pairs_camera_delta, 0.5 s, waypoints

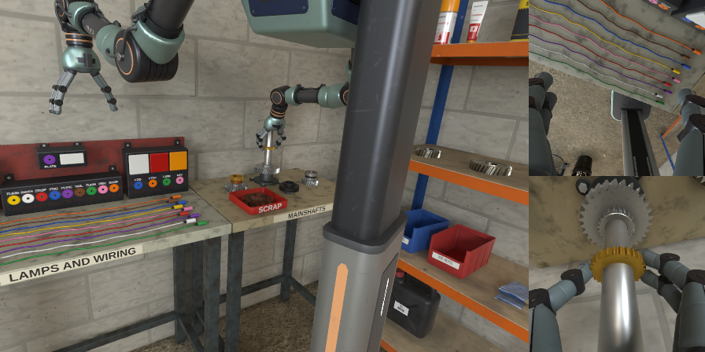R 20 -129 1377, -20 76 62, -93 5 -37, 48, tips 0 -33 145, 12 32 146, -12 33 146. L -470 -182 849, -6 95 30, 60 -20 77, 126, tips 0 75 145, 12 -74 147, -12 -74 147. Base. Camera 449, 6 -95 -30

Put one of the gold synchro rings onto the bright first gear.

R: position x=-4 y=+65 z=+18 rotation rx=+0.1 ry=+0.0 rz=+0.0 grip=-15 thumb thumb_x=+0 thumb_y=+20 thumb_z=-5 index index_x=+0 index_y=-15 index_z=-3 middle middle_x=+0 middle_y=-17 middle_z=-3 | L: position x=+0 y=+0 z=+0 | base forward=+0 left=-1 turn_left=+0.0
